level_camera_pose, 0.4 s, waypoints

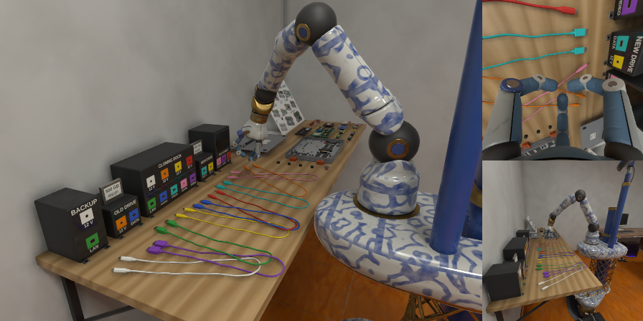R 10 387 1094, -26 96 13, -37 -22 90, 18, tips 0 -17 133, 15 8 132, -15 8 132. Base. Camera 494, -1 34 94, 100 4 0
R502597524474596513463478590018t500500500i500500500m500500500 B500500500

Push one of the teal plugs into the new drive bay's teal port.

R487615526470594517502483599018t500500499
